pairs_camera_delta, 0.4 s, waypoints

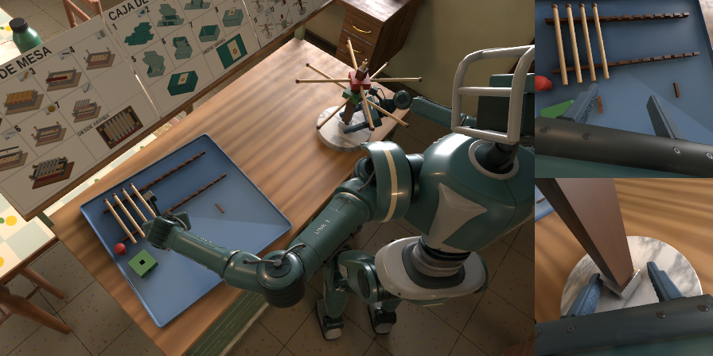R 280 -200 1397, -87 31 38, -7 -84 53, 67. L -270 120 1070, -18 -1 98, 95 -26 18, 72. Base. Camera 1916, 4 -54 -84

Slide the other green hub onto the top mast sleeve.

R: position x=+3 y=+16 z=+21 rotation rx=+0.3 ry=+2.7 rz=-1.9 | L: position x=-81 y=+85 z=-16 rotation rx=+1.1 ry=-16.7 rz=-22.9 | base forward=+0 left=+0 turn_left=+0.0
